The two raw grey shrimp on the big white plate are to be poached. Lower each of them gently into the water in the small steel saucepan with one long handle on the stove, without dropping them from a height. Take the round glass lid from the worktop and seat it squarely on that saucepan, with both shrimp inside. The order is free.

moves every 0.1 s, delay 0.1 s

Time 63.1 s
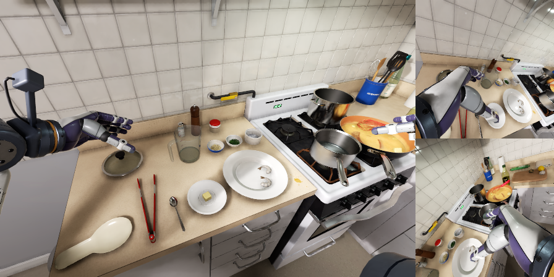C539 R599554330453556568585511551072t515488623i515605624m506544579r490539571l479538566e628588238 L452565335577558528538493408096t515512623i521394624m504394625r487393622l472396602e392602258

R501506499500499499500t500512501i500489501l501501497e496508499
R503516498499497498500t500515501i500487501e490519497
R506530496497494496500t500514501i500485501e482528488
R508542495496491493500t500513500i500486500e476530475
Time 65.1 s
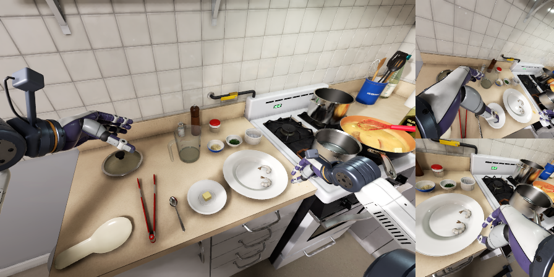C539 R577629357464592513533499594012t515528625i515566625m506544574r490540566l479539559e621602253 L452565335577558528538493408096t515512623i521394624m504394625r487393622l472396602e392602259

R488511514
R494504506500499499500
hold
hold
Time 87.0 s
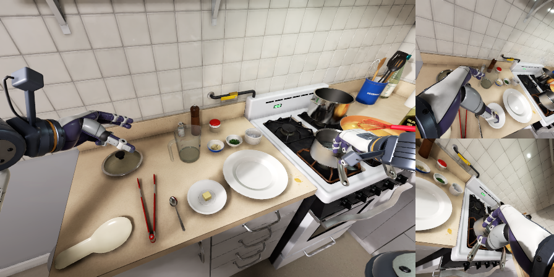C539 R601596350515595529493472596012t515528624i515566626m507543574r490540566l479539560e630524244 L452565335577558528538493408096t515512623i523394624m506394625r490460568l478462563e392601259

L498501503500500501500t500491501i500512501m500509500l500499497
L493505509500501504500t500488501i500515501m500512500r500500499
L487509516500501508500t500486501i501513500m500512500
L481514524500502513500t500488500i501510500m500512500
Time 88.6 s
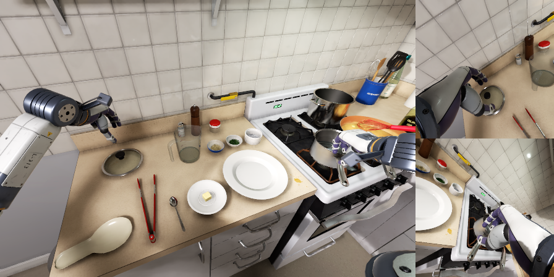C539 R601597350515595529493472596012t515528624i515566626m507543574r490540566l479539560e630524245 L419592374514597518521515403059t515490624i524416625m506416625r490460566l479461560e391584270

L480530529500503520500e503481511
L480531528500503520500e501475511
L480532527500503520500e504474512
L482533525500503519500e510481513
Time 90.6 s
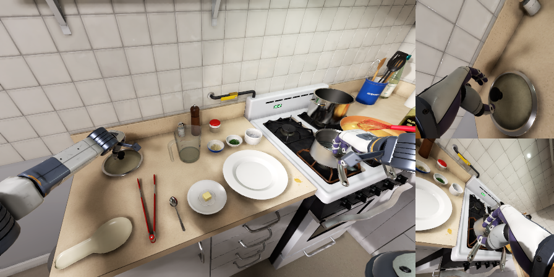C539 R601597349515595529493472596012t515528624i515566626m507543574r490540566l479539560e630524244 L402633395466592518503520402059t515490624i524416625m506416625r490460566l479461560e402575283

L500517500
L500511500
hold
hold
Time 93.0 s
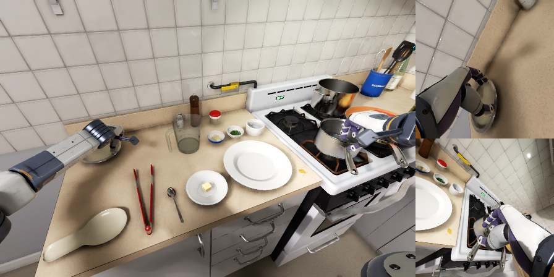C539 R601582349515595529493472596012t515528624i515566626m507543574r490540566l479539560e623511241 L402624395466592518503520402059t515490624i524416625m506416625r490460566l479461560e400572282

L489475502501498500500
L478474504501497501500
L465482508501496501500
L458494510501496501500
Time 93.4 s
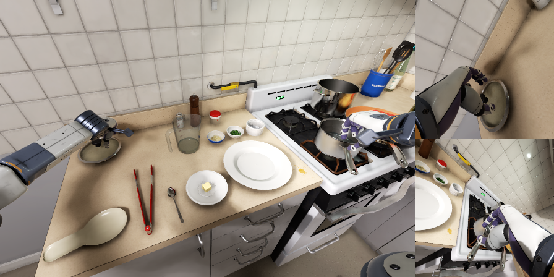C539 R601582349515595529493472596012t515528624i515566626m507543574r490540566l479539560e623511241 L396615396465592518506522403059t515490624i524416625m506416625r490460566l479461560e399568282

L457506510
L464513508
L478518505500499500500
L489518502
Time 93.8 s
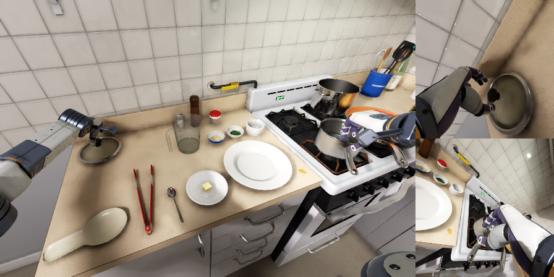C539 R601582349515595529493472596012t515528624i515566626m507543574r490540566l479539560e624511241 L381618399464592517509522403059t515490624i524416625m506416625r490460566l479461560e403567285

L497517501
L499515500
L500510500
hold
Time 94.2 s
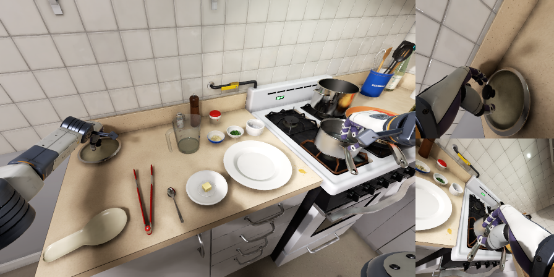C539 R601582349515595529493472596012t515528624i515566626m507543574r490540566l479539560e623511241 L379624399464592517510522403059t515490624i524416625m506416625r490460566l479461560e408571287

hold
hold
Lt500488500i500512500m501512500
hold
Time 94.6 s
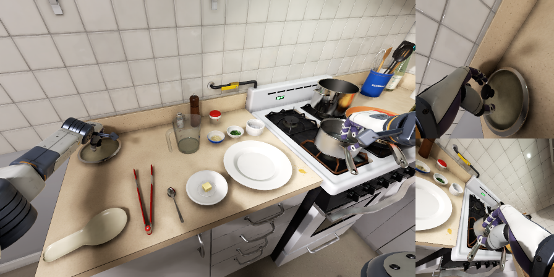C539 R601582349515595529493472596012t515528624i515566626m507543574r490540566l479539560e623511241 L379625400464592517510522403058t515490624i524417625m506417625r490460566l479461560e409571287

Lt500489500i500512500m500512500
Lt500490500m500503500
Lt500490500i500498500m500498500
Lt501493498i499505499m500506498r500500499l500500499
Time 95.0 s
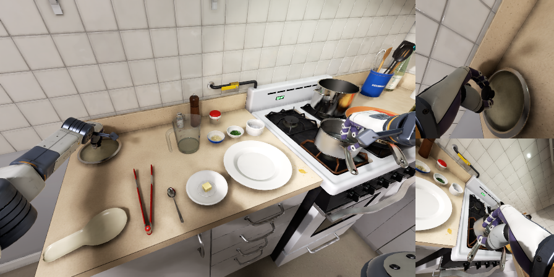C539 R601582349515595529493472596012t515528624i515566626m507543574r490540566l479539560e623511241 L379625400464592517510522403034t515478625i524429626m506428626r490460566l479461560e409571287

Lt502485495i498512497m499512496r500500497l500500497
Lt501485495i498514497m499514496
L501496500t501481495m500512497r500500497l501500497
L502489499t501480495r500500497
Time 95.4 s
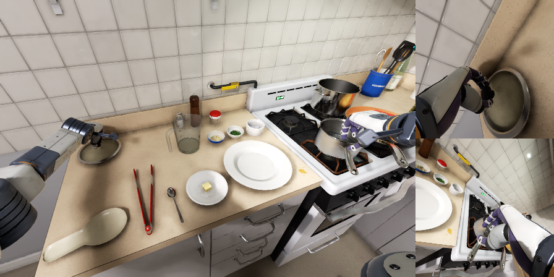C539 R601582349515595529493472596012t515528624i515566626m507543574r490540566l479539560e623511241 L379625400464592517510522403032t515477624i523431625m506430625r490460564l479461557e409571287

L503477498i499510498r500500497l501500498
L504465498t501477493i499511497m499511496r500500497l500500498
L506454497501502500500t501474492i499513497m499513495r500500497l500500498
L508447496500503500500t502472491i498514496m499514495l500500498
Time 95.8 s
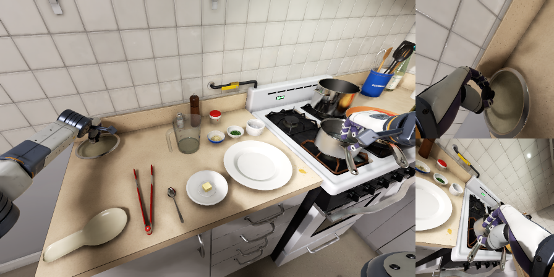C539 R601582349515595529493472596012t515528624i515566626m507543574r490540566l479539560e624511241 L381615399464592517510522403031t515477624i524431625m506430625r491460560l479461554e404567285

L511445494500505500500r499499498l500499498
L515444493500506500500e484478492
L521448490500507500500r500499499l500499499
L529453487500508500500
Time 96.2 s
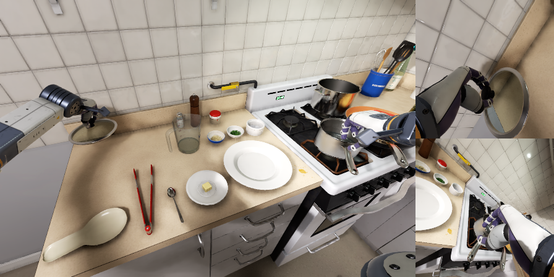C539 R601582349515595529493472596012t515528624i515566626m507543574r490540566l479539560e623511241 L385594397465591520503523403030t515476624i524431625m505430625r490460558l479460552e396558282

L537462483500508500500t501473491r500499499l500499499
L544472480500508499500
L548483478499508499500
L551491477499508500500r500499499
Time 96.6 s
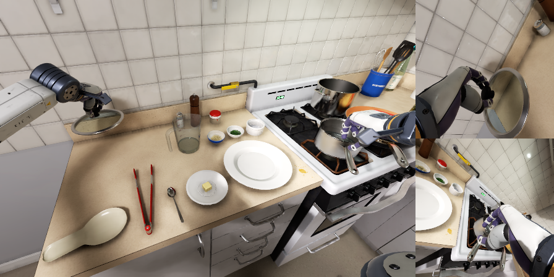C539 R601582349515595529493472596012t515528624i515566626m507543574r490540566l479539560e623511241 L401580390467591524492523403030t515476624i524431625m505430625r490459557l478459551e390551277

L552497477499508500500
L553499477500508500500
L552499477500508499500
L553500476500508499500
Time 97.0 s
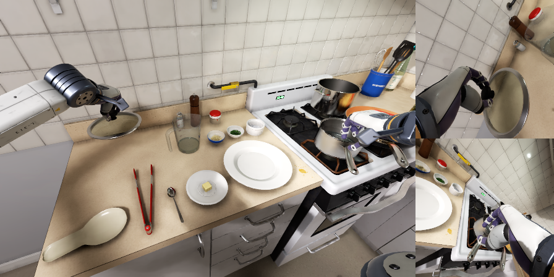C539 R601582349515595529493472596012t515528624i515566626m507543574r490540566l479539560e623511241 L421578381470591528481523404030t515476624i524431625m505430625r490458556l478459551e388550274

L552499476499508499500
L552499477499508500500
L552499477500508500500
L552500477500508500500
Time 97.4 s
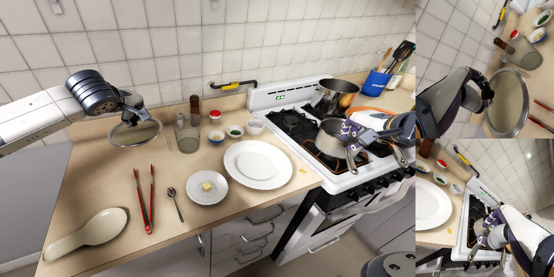C539 R601582349515595529493472596012t515528624i515566626m507543574r490540566l479539560e623511241 L442578372473591530471522407030t515476624i524431625m505430625r490458556l478459551e389549276

L552499477500508500500
L552499477499508500500
L552499476499508500500e517500513
L551499476500508500500
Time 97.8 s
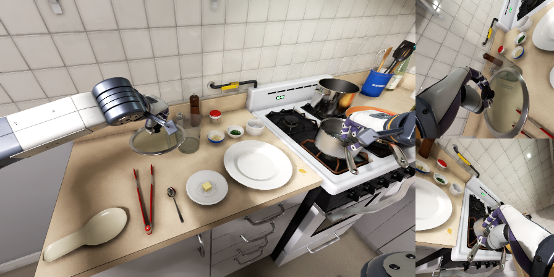C539 R601582349515595529493472596012t515528624i515566626m507543574r490540566l479539560e623511241 L463578363476591533461522411030t515476624i524431625m505430625r490458556l478459551e394548280

L552499476500508499500
L552499477500508499500
L551499477500507500500
L550499478500507500500
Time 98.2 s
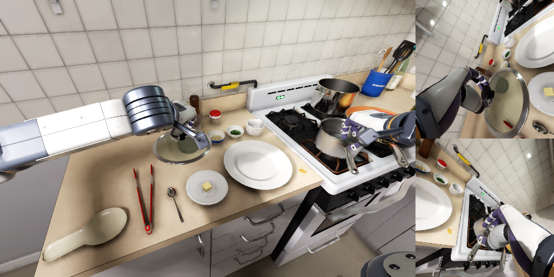C539 R601581349515595529493472596012t515528624i515566626m507543574r490540566l479539560e623511241 L483578354481591536452523416030t515476624i524431625m505430625r490458556l478459551e402548285

L544499480499506500500
L533500485499505500500
L520499490
L508499495
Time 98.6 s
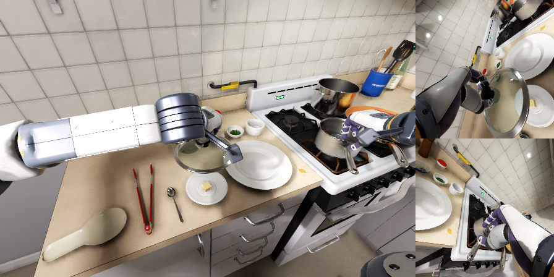C539 R601582349515595529493472596012t515528624i515566626m507543574r490540566l479539560e623511241 L499578347483592536445522419030t515476624i524431625m505430625r490458556l478459551e412546290

hold
Lt500473491m500515494r499499500
L500499500
hold
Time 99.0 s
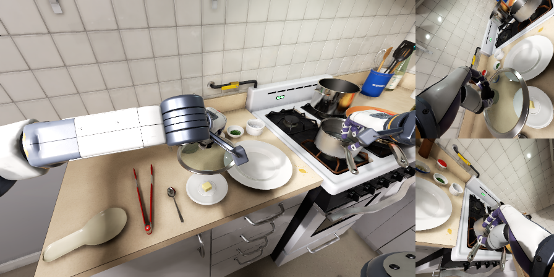C539 R601581349515595529493472596012t515528624i515566626m507543574r490540566l479539560e623511241 L501578346483592536445522419030t514476624i524431625m506430625r490458556l478459551e414546291

B500496500
B500490500
B500481500
B500474500
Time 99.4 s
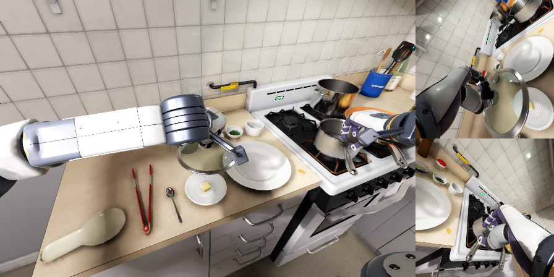C539 R601581349515594529493472596012t515528624i515566626m507543574r490540566l479539560e623511241 L501578346484592536445522419030t513476624i524432625m506430625r490457556l478459551e414546291

B500466500
Lt503473492i498514496 B500459501
B500453501
B500447501
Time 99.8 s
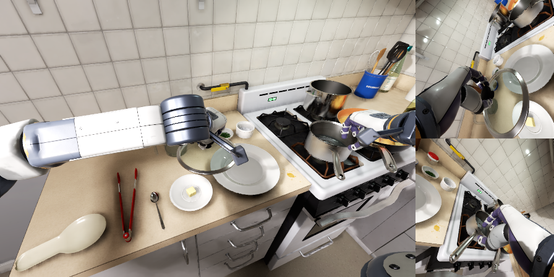C539 R601581349515595529493472596012t515528624i515566626m507543574r490540566l479539560e621511240 L501578346484592536445522419030t514476624i524432625m506430625r490457556l478459551e412546290

B500442500
B500437500
B500433500
B501430501
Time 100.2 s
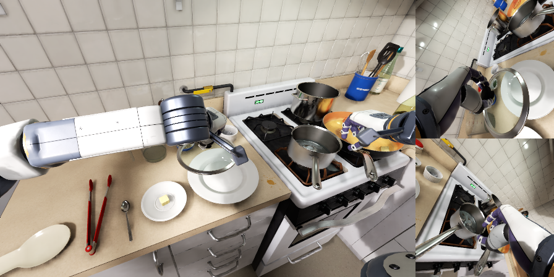C539 R601581349515595529493472596012t515528624i515566626m507543574r490540566l479539560e620511239 L501578346484592536445522419030t514476624i524432625m506430625r490457556l478459551e411546290

B501429501
B500427501
B499426500
B500425500
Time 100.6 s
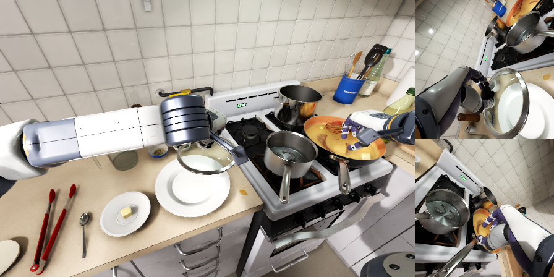C539 R601582349515595529493472596012t515528624i515566626m507543574r490540566l479539560e620511239 L501578346483592536445522419030t514476624i524432625m506430625r490457556l478459551e410546289

L501499499501500500500 B500426501
B500428501
B500431501
B500433500
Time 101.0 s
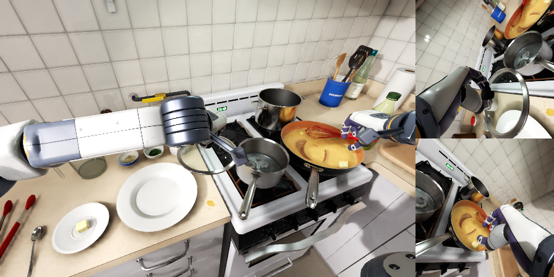C539 R601582349515595529493472596012t515528624i515566626m507543574r490540566l479539560e619511239 L501579346483591537445522419030t514476624i524432625m506430625r490457556l478459551e410546289

B500438500
B500443500
B499448501
B499454501
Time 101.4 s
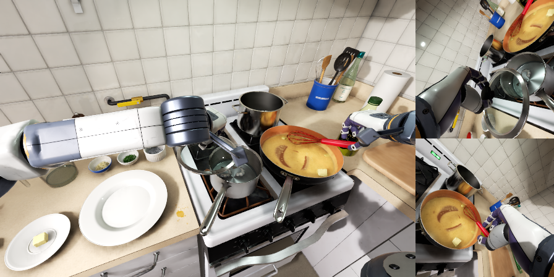C539 R601582349515595529493472596012t515528624i515566626m507543574r490540566l479539560e620511240 L500579346483591537445522419030t514476624i524432625m506430625r490457556l478459551e410546290

B500461501
B500468500
B500475500
B500482500
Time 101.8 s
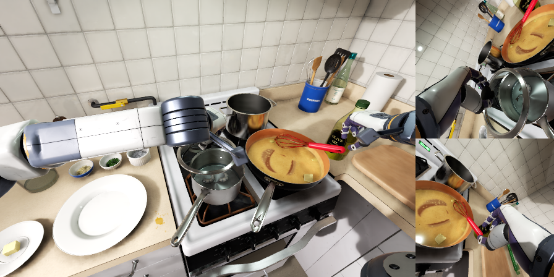C539 R601582349515595529493472596012t515528624i515566626m507543574r490540566l479539560e621511240 L500579346483591537445522419030t514476624i524432625m506430625r490457556l478459551e412546290

B500490500
hold
hold
hold
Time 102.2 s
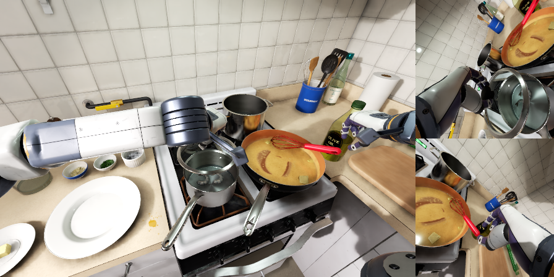C539 R601582349515595529493472596012t515528624i515566626m507543574r490540566l479539560e623511241 L500578346483591537445522419030t514476624i524432625m506430625r490457556l478459551e413546291

hold
L501499500
Lt504473492
hold
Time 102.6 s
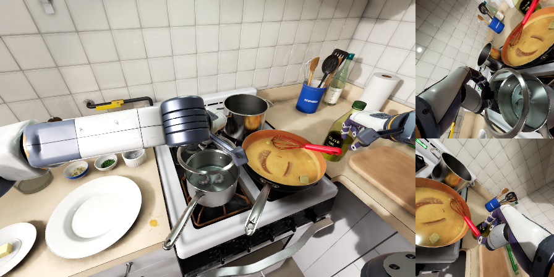C539 R601582349515595529493472596012t515528624i515566626m507543574r490540566l479539560e623511241 L501578346483591537445523420030t514476624i524432625m506430625r490457556l478459551e413546291

hold
L503506498501500500500
L508515498502500501500
L510525498503500502500
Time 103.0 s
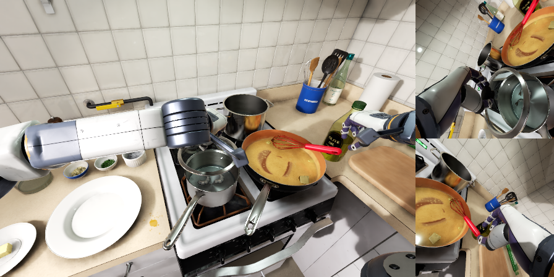C539 R601581349515595529493472596012t515528624i515566626m507543574r490540566l479539560e623511241 L501580346483591538445523420030t515477624i524432625m506431625r490457556l478459551e414547291

L508529498503500502500
L504525498
L501518499501500500500
L499512499t501473492i498515496m500514495
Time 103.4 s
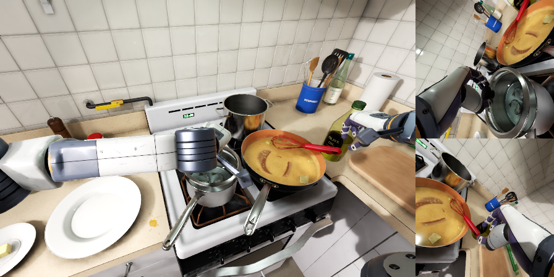C539 R601582349515595529493472596012t515528624i515566626m507543574r490540566l479539560e623511241 L504590346482590541445525420030t516477624i524432625m506431625r490457556l478459551e416552292

L500510499
L500510500
L500509500
L500505500
